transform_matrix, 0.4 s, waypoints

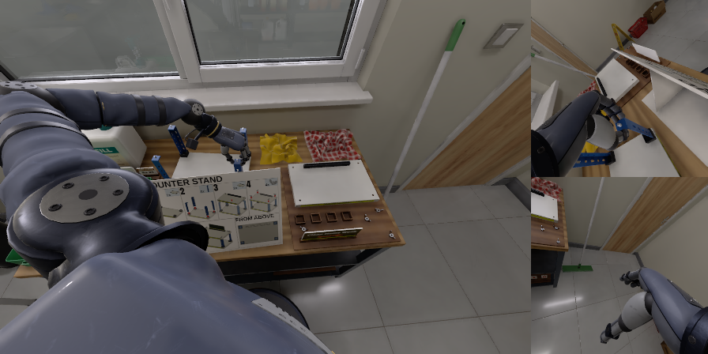R 349 -485 317, 0 0 -100, 100 0 0, 96, tips 15 -12 123, 21 106 124, 4 106 125, -13 107 122, -28 104 102. L 419 406 197, 2 -1 -100, -55 84 -2, 19, tips 15 -30 124, 21 -64 125, 4 -64 125, -12 -57 122, -28 -59 109. Base. Head 37 54. Camera 109 45 740, 47 35 -81, 60 -80 0
right matrix: 0.000 1.000 0.000 0.349 1.000 0.000 0.000 -0.485 0.000 0.000 -1.000 0.317; gripper: 0.096; thumb: 0.015 -0.012 0.123; index: 0.021 0.106 0.124; middle: 0.004 0.106 0.125; ring: -0.013 0.107 0.122; little: -0.028 0.104 0.102
left matrix: -0.836 -0.548 0.024 0.419 -0.548 0.836 -0.013 0.406 -0.013 -0.024 -1.000 0.197; gripper: 0.019; thumb: 0.015 -0.030 0.124; index: 0.021 -0.064 0.125; middle: 0.004 -0.064 0.125; ring: -0.012 -0.057 0.122; little: -0.028 -0.059 0.109
base: 0.000 0.000 0.000
head: 0.647 0.941

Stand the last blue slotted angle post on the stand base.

left matrix: -0.836 -0.548 0.026 0.419 -0.548 0.836 -0.014 0.406 -0.014 -0.026 -1.000 0.198; gripper: 0.020; thumb: 0.015 -0.028 0.124; index: 0.021 -0.066 0.125; middle: 0.004 -0.066 0.126; ring: -0.012 -0.059 0.122; little: -0.028 -0.061 0.109
head: 0.646 0.941
